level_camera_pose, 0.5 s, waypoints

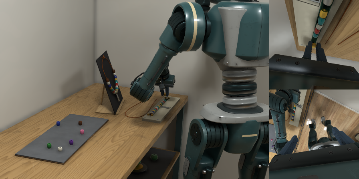R 299 240 1621, 0 100 0, 97 0 24, 110. L 176 547 1802, 18 87 47, -94 0 35, 15. Base. Camera 601, 1 28 96, 100 -4 0
R575560655500600500597500524110 L544637701518587547406500535015 B500500500

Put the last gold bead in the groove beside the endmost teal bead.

L544642701518587547407500536013
